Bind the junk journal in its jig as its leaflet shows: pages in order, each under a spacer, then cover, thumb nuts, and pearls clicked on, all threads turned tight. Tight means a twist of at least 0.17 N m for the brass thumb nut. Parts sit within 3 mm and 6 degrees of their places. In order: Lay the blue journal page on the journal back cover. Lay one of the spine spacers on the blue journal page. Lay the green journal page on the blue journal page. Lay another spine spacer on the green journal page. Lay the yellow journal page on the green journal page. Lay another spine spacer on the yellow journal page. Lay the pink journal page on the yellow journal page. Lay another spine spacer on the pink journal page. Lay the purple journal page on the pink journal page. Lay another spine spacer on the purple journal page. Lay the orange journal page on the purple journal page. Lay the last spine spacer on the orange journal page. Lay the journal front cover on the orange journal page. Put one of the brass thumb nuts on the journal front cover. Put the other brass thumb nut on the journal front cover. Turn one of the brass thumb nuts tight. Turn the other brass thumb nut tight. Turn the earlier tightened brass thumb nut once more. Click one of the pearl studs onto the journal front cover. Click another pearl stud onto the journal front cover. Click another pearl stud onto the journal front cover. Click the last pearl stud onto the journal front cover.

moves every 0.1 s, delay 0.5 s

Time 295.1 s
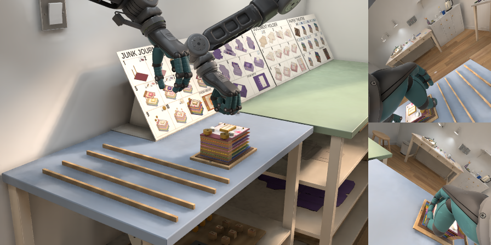C518 R534604571500600500578500437000t518539606i520552607m506543569r490541561e582518620 L494568522500600500419499559033t515477624i524429625m506429625r490460566e410484491

R500500500500556501500
R500500500500554501500
R501500500499551501500
R500500500499548501500
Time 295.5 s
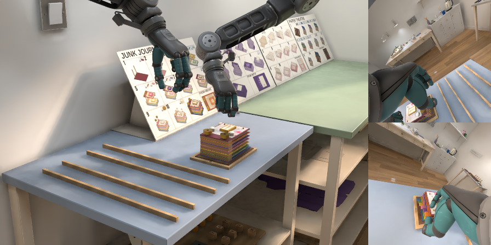C518 R534604571500600501526501403014t517526607i518568608m506543574r490540566e596518620 L494568522500600500419500559033t515477624i524429625m506429625r490460566e410484491

R500500500500544501500
R499500498500541501500
R499499498500540501500
R499500499501541501500
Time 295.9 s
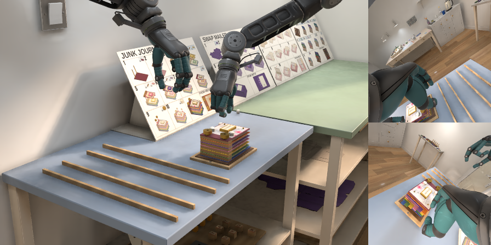C518 R534605571501600500451501413014t517526606i517567607m506543574r490540566e616513617 L494568522500600500419500559033t515477624i524429625m506429625r490460566e411484491

R500500499501541501500
R499500499501542501500
R499500501501545501500
R499500501501547500500
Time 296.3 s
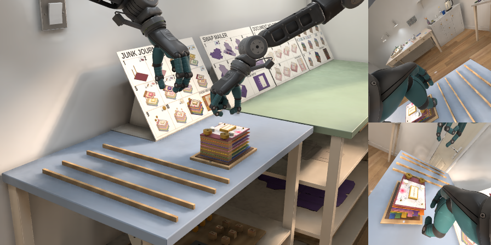C518 R534605571501600499410500457014t517526606i517567607m506543574r490540566e629513609 L494568522500600500419500559033t515477624i524429625m506429625r490460566e411484491

R501500500501543500500
R502501504502535499500
R504503514503524498500
R505504525504517497500
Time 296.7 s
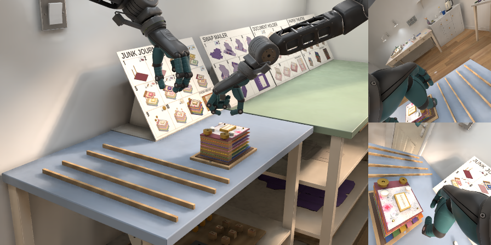C518 R534605571500600499401500513014t517526606i517567607m506543574r490540566e640520587 L494568522500600500419500559033t515477624i524429625m506429625r490460566e411484491

R507506535505515496500
R508507540505516495500
R508508544505518494500
R508508546505518493500
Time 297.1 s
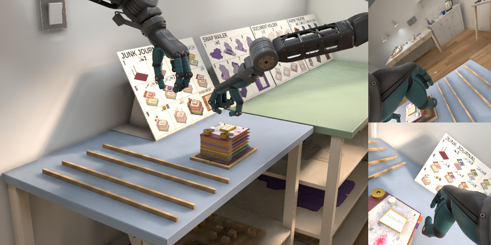C518 R534605572500600499422500563014t517526606i517567607m506543574r490540566e641527555 L494568522500600500419500559033t515477624i524429625m506429625r490460566e411484491

R508508546505518493500
R508508546504518493500
R508508546504519493500
R508508546503518493500
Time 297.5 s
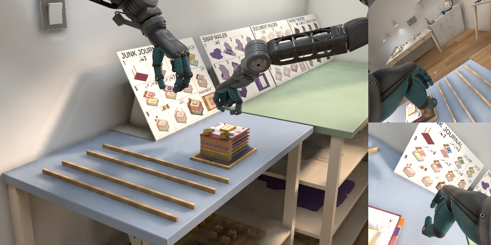C518 R538608586506600504438500579014t517526606i517567607m506543574r490540566e637530548 L494568522500600500419500559033t515477624i524429625m506429625r490460566e411484491

R508508546503518492500
R508508547502518492500e467516518
R508508546501518492500e465514522
R509508547501518492500e464512525
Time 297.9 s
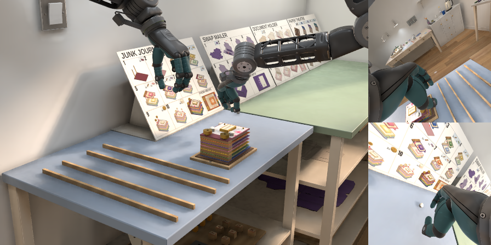C518 R542611605517598507461501592014t517526606i517567607m506543574r490540566e627536547 L494568522500600500419499559033t515477624i524429625m506429625r490460566e411484491

R508508546501518492500e467508535
R508508545500517493500e470504540
R509507540500515494500e472501535
R507509530500512495500e475500525
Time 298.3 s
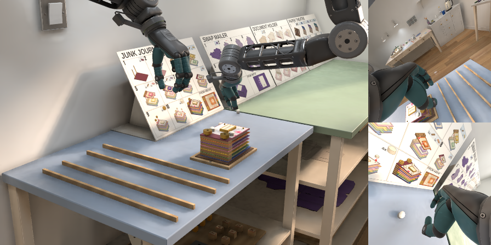C518 R546615624529596504486501599014t517526606i517567607m506543574r490540566e614543552 L494568522499600500419499559033t515477624i524429625m506429625r490460566e411484491

R506510518500508497500
R505509509500504498500
R504506503
hold
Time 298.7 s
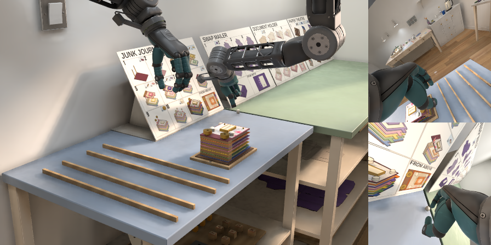C518 R550618642539592495510501599014t517526606i517567607m506543574r490540566e600546565 L494568522499600500419499559033t515477624i524429625m506429625r490460566e410484491

hold
R501502500500496500500
R502504499500492499500
R503505499500490499500
